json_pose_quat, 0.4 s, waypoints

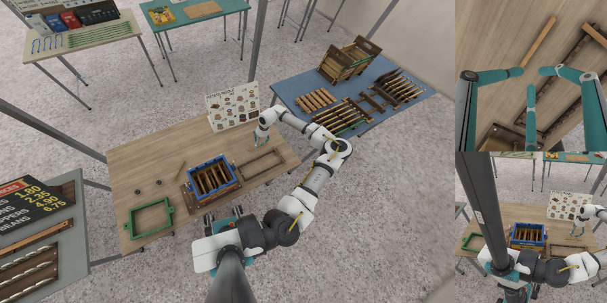R 549 -368 95, -1 0 -100, -97 -25 1, 28, tips 0 -20 199, 18 10 200, -18 10 199. Base. Camera 97 -26 1051, 42 -11 -90, -26 -97 0
{"arm": {"position": [0.549, -0.368, 0.095], "rotation": [0.003, 0.790, -0.613, -0.005], "gripper": 0.028, "thumb": [0.000, -0.020, 0.199], "index": [0.018, 0.010, 0.200], "middle": [-0.018, 0.010, 0.199]}, "base": [0.000, 0.000, 0.000]}

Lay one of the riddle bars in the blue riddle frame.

{"arm": {"position": [0.563, -0.389, 0.038], "rotation": [0.001, 0.769, -0.639, -0.002], "gripper": 0.029, "thumb": [0.000, -0.021, 0.199], "index": [0.018, 0.010, 0.199], "middle": [-0.018, 0.011, 0.199]}}
